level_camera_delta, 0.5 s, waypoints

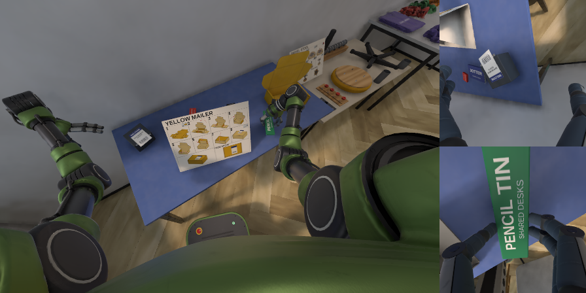R 298 754 573, 4 100 0, 100 -4 -1, 45, tips 0 -31 145, 12 31 146, -12 30 147. L -601 623 389, 49 87 10, -85 50 -18, 126, tips 0 92 134, 12 -91 135, -12 -91 135. Base. Camera 825, 0 87 49, 100 0 0

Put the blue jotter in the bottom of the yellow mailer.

R500500500500500500485t500516496i500486497m500487497 L500500500t500500500i500500500m500500500 B467547358
